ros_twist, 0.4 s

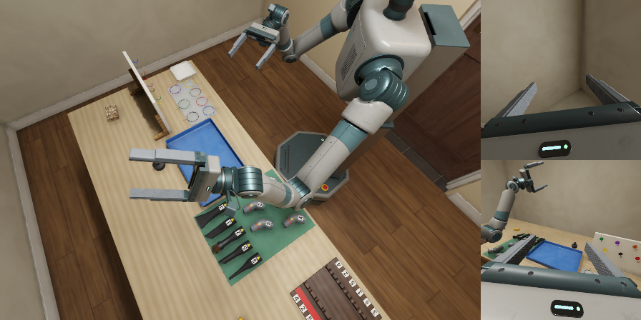R 527 13 352, 48 86 -19, 87 -50 -7, 128. L 689 629 566, 90 19 39, -32 -31 90, 128. Camera 449 768 995, 6 -42 -90, -99 -12 -1

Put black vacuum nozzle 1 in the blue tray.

right_twist: {linear: {x: 0.000, y: 0.000, z: 0.000}, angular: {x: 0.00, y: 0.00, z: 0.00}}
right_gripper: {position: 0.128}
left_twist: {linear: {x: -0.038, y: -0.053, z: -0.315}, angular: {x: 0.58, y: 1.10, z: 0.07}}
left_gripper: {position: 0.128}
